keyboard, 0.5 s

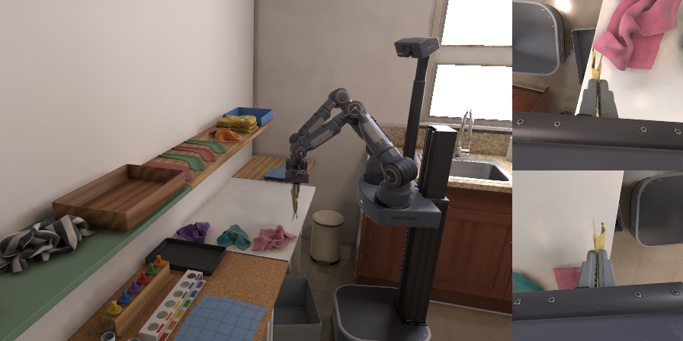R 220 708 1859, 0 100 0, 100 0 -9, 3. L 203 709 1676, 0 100 0, -100 0 9, 3. Base. Camera 1670, 0 33 94, 100 -1 0

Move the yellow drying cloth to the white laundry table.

R> w1 z3 L> w1 z3 B 29 -124 7.1
